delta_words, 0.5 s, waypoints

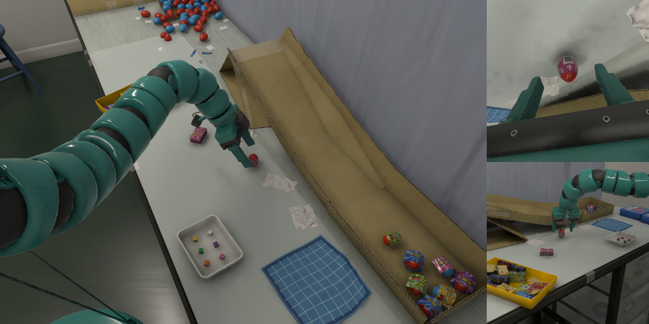R 9 680 691, 47 88 -6, 11 0 99, 72. Camera 732, 0 72 69, 100 1 0

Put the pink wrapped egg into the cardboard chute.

R right 12 down 28 near 1 tipaway 0
